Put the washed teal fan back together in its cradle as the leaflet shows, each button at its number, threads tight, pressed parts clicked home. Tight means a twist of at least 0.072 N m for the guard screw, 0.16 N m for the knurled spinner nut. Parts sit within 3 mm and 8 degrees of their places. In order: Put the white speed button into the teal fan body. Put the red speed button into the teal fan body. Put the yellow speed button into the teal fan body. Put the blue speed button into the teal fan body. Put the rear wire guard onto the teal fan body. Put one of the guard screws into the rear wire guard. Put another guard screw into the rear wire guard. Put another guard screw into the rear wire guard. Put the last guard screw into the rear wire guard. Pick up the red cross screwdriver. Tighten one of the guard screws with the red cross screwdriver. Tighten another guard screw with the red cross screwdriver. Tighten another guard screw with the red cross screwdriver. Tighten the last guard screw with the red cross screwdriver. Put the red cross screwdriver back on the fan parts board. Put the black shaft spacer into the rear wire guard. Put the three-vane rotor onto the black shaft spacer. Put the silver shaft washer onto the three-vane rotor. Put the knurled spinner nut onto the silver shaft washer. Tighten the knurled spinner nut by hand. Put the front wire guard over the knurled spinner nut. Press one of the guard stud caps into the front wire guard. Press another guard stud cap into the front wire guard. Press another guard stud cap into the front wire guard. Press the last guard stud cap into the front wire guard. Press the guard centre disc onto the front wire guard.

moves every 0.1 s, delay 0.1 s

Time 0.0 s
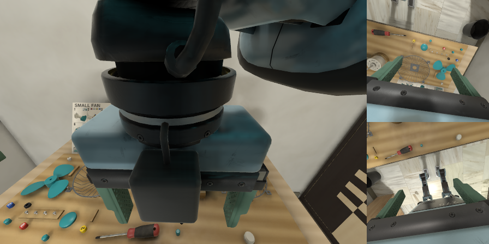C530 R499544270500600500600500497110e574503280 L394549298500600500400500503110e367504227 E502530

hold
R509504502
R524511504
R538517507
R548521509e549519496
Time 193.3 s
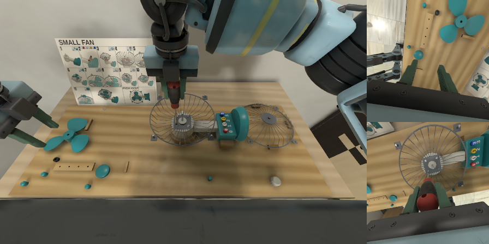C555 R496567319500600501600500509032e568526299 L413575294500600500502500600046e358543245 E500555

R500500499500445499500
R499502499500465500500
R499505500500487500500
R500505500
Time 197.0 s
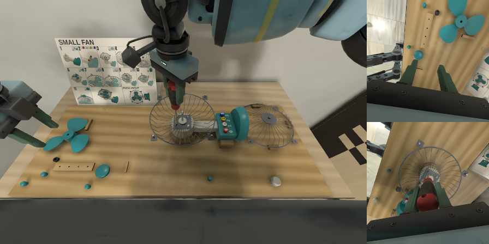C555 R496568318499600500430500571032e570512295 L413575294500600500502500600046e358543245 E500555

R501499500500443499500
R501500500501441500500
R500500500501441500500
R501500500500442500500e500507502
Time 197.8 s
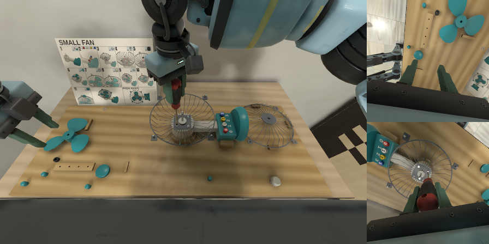C555 R496567319501600499433500426032e569520298 L413575294500600500502500600046e358543245 E500555

R500500501501441500500
R500500501500441500500e499504501
R500500501500442500500
R499500500500442500500
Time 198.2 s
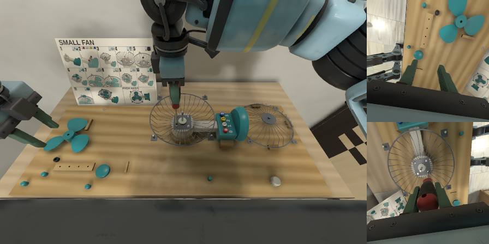C555 R496568319501600500514500401032e569523298 L413575294500600500502500600046e358543245 E500555

R499500500500441500500
R499500500501441500500
R500500500501441500500
R500499500500441500500
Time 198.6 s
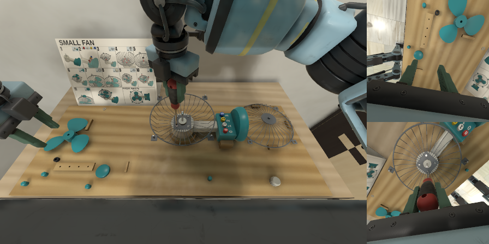C555 R496568319501600501585500447032e568526299 L413576294500600500502500600046e358543245 E500555

R499500500500441500500
R499500500500441500500e498502501
R499500499501441499500
R500500499501445500500
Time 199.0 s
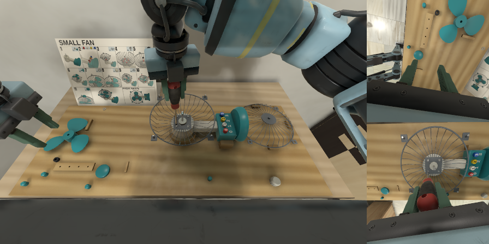C555 R496567319499600501595500531032e568527299 L413575294500600500502500600046e358543245 E500555

R500502499500466500500
R500506500500488500500
hold
hold
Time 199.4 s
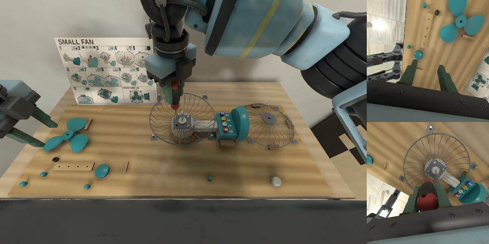C555 R495568319499600501567500574032e568529299 L413575294500600500502500600046e358542245 E500555

hold
R500501500499524500500
R501501501499548500500
R501502501499558500500
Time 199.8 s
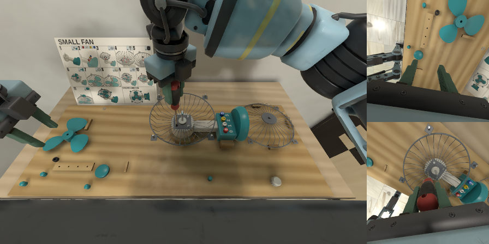C555 R495568319499600501576500565032e568528299 L413575294500600500502500600046e358542245 E500555

R501502500499559500500
R501502500500559500500e501494499
R501503500500559500500
R501503500499559500500
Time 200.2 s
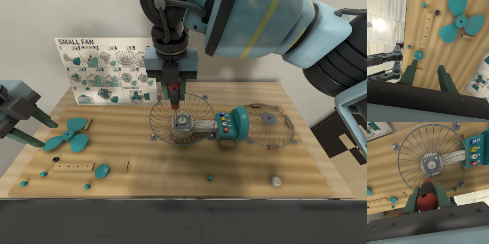C555 R496569319500600501599500484032e569527299 L413575294500600500502500600046e358543245 E500555

R501503500499558500500
R501503500499558500500
R501503499499559500500
R500503499500559500500e500494499
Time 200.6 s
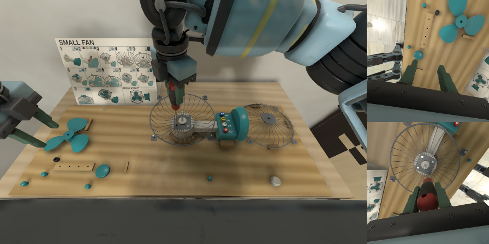C555 R496569319501600500552500415032e569526299 L413575294500600500502500600046e358543245 E500555

R500503499500559500500
R500503499499559500500
R500503500499559500500
R500503499499558500500e501491498
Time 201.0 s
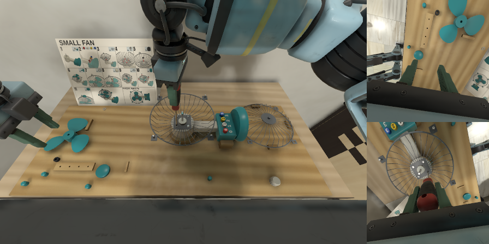C555 R496569319501600500478500402032e569523299 L413576294500600500502500600046e358543245 E500555

R500503499500559500500
R499503499500559500500
R499503500499559500500
R499503500499559500500
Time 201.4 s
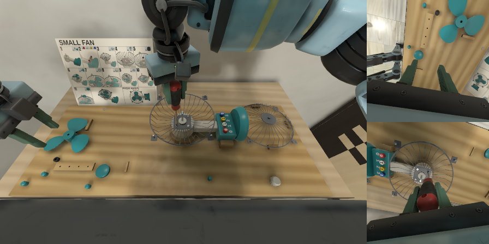C555 R496569319500600499407500464032e570519298 L413575294500600500502500600046e358543245 E500555

R499503500500559500500
R499503500500559500500
R499503500500554500500
R499503500500534500500
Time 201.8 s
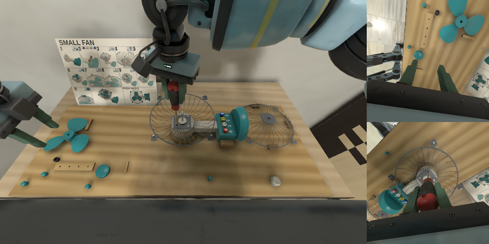C555 R496569319499600499413499549032e570516297 L413575294500600500502500600046e358543245 E500555

R500503500500513500500
hold
hold
R500498500
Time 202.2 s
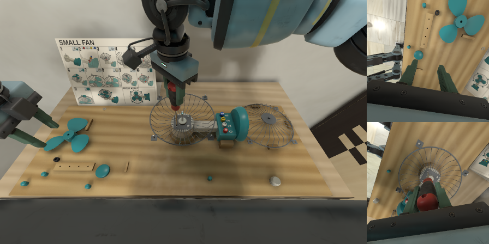C555 R496569319499600500432499573032e570515296 L413575294500600500502500600046e358543245 E500555

R500495500500495499500
R500495500500475499500
R500497500500453500500
R501499500500443500500
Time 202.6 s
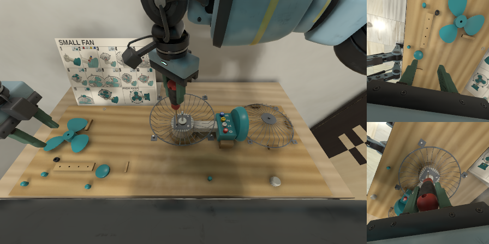C555 R496568318500600500427500568032e569515296 L413575294500600500502500600046e358543245 E500555

R501500500500442500500e499507502
R500500500500442500500
R500500500501441500500
R501499501501441500500
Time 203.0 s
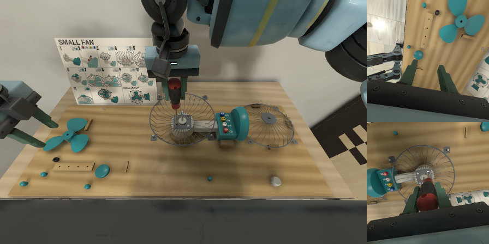C555 R496567318500600499402500482032e569518297 L413575294500600500502500600046e358542245 E500555

R501500501500441500500
R500500501500441500500
R500500501500441500500e499504501
R500500501500441500500
